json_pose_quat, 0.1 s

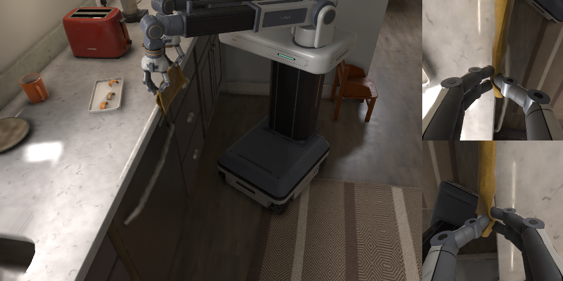R 510 -197 985, 1 -1 -100, 51 -86 1, 0, tips 0 -13 144, 12 4 145, -12 5 145. L 672 -106 984, 6 -10 -99, -51 85 -12, 0, tips 0 10 145, 12 -5 147, -12 -6 147. Camera 1281 789 1682, -51 -53 -68, -67 74 -7
{"right": {"position": [0.510, -0.197, 0.985], "rotation": [0.005, 0.965, 0.263, 0.002], "gripper": 0.000, "thumb": [0.000, -0.013, 0.144], "index": [0.012, 0.004, 0.145], "middle": [-0.012, 0.005, 0.145]}, "left": {"position": [0.672, -0.106, 0.984], "rotation": [0.013, -0.266, 0.962, -0.057], "gripper": 0.000, "thumb": [0.000, 0.010, 0.145], "index": [0.012, -0.005, 0.147], "middle": [-0.012, -0.006, 0.147]}}

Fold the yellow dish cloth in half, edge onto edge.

{"right": {"position": [0.525, -0.223, 0.976], "rotation": [0.023, 0.964, 0.263, 0.007], "thumb": [0.000, 0.000, 0.138], "index": [0.012, -0.007, 0.141], "middle": [-0.012, -0.003, 0.141]}, "left": {"position": [0.688, -0.131, 0.975], "rotation": [0.030, -0.264, 0.957, -0.113], "thumb": [0.000, -0.006, 0.138], "index": [0.012, 0.007, 0.141], "middle": [-0.012, 0.006, 0.141]}}
